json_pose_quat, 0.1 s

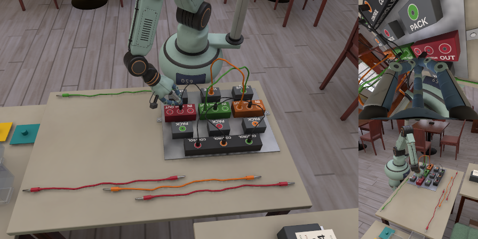R 316 -52 111, -8 59 -80, -76 -55 -33, 0, tips 0 -7 147, 6 4 147, -7 4 148. Base. Camera 1067 -35 884, -65 -1 -76, -3 100 1
{"arm": {"position": [0.316, -0.052, 0.111], "rotation": [0.266, -0.865, 0.392, 0.164], "gripper": 0.000, "thumb": [0.000, -0.007, 0.147], "index": [0.006, 0.004, 0.147], "middle": [-0.007, 0.004, 0.148]}, "base": [0.000, 0.000, 0.000]}

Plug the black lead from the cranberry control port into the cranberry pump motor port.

{"arm": {"position": [0.312, -0.054, 0.110], "rotation": [0.260, -0.871, 0.390, 0.147], "thumb": [0.000, 0.001, 0.143], "index": [-0.002, -0.001, 0.142], "middle": [0.002, -0.001, 0.142]}}
